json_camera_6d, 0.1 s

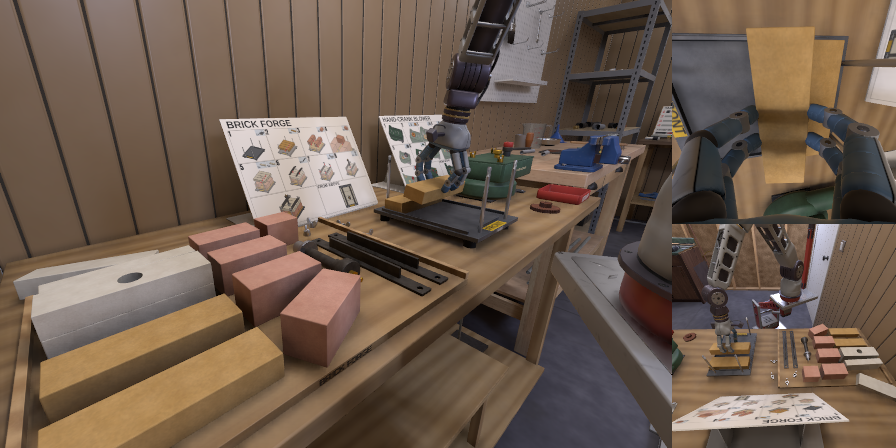R 260 -108 797, -11 88 46, -65 -42 64, 50, tips 18 -34 146, 18 32 146, -18 32 146, -18 -34 146. Base. Camera 1096, -1 -94 -34
{"arm": {"position": [0.260, -0.108, 0.797], "rotation": [-0.752, 0.227, -0.619, -0.649, -0.418, 0.635], "gripper": 0.050, "thumb": [0.018, -0.034, 0.146], "index": [0.018, 0.032, 0.146], "middle": [-0.018, 0.032, 0.146], "ring": [-0.018, -0.034, 0.146]}, "base": [0.000, 0.000, 0.000]}

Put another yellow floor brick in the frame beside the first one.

{"arm": {"position": [0.262, -0.095, 0.800], "rotation": [-0.752, 0.223, -0.621, -0.643, -0.456, 0.615], "gripper": 0.036, "thumb": [0.018, -0.005, 0.137], "index": [0.018, -0.010, 0.129], "middle": [-0.018, -0.010, 0.129], "ring": [-0.018, 0.007, 0.130]}, "base": [0.000, 0.000, 0.000]}
